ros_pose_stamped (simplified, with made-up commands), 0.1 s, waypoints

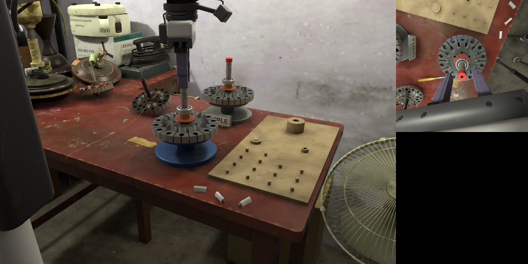R 642 -89 177, 0 0 -100, -97 -25 0, 40. Base. Camera 9 -319 354, 87 28 -41, 30 -95 -1
pose: {position: {x: 0.6424, y: -0.0893, z: 0.1775}, orientation: {x: 0.790, y: -0.613, z: 0.003, w: 0.001}}
gripper: {position: 0.0397}
base: {forward: 0.0000, left: 0.0000, turn_left: 0.000}

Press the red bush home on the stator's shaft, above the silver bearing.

pose: {position: {x: 0.6424, y: -0.0893, z: 0.1915}, orientation: {x: 0.793, y: -0.609, z: 0.003, w: 0.006}}
base: {forward: 0.0004, left: -0.0007, turn_left: 0.000}
